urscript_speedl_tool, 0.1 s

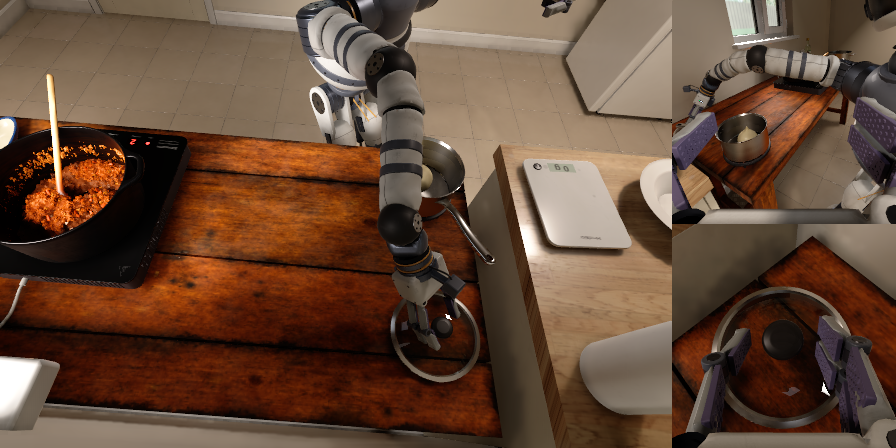R 227 632 155, 45 75 -49, -73 0 -68, 65. L 422 375 790, -87 7 -49, -48 7 87, 120. Camera 696, 4 87 50, 100 -5 0

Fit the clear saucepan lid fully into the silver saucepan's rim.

speedl(in_tool([0.000, -0.001, 0.000, 0.00, 0.00, 0.00]), a=5) # right
rq_move(117) # right
speedl(in_tool([0.000, 0.000, 0.000, 0.00, 0.00, 0.00]), a=5) # left
rq_move(0) # left
